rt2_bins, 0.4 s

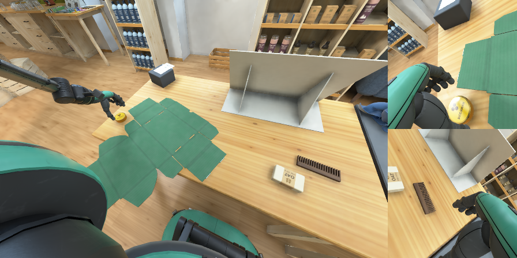R 388 -370 164, 0 0 -100, 86 50 0, 96, tips 15 -12 123, 21 106 124, 4 106 125, -13 107 122, -28 104 102. L 429 583 66, 1 0 -100, -97 -25 -1, 76, tips 15 -2 124, 21 -92 126, 4 -92 125, -13 -92 121, -27 -93 108. Base. Head 24 40. Camera 177 33 472, 53 31 -79, 39 -92 -9

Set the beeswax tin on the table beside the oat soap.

0 128 128 128 128 128 128 0 128 128 128 128 128 128 128 128 128 128 128 128 128 128 128 128 136 126 128 128 128 54 128 128 128 128 128 128 128 128 128 128 128 128 128 128 128 128 128 128 128 128
